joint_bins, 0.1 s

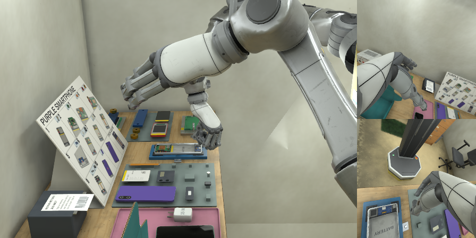R joints 89 70 -115 101 -58 52 69, 512 -277 65, 28 -16 -95, -69 65 -32, 4, tips 17 36 123, 19 65 124, 7 47 80, -10 43 71. L joints 43 64 -4 131 65 -84 104, 612 264 442, 33 -71 -62, -89 -45 5, 104, tips 9 10 133, 25 -112 135, 7 -113 135, -11 -113 131. Torso joints 722. Base. Camera 580 985 653, 1 -93 -36, -100 1 -4

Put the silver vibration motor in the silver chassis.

130 122 128 127 125 134 124 9 128 128 128 128 128 128 128 128 128 128 128 128 128 128 128 128 128 128 128 255 128 128 128 128 128 128 128 128 128 128 128 128 128 128 128 128
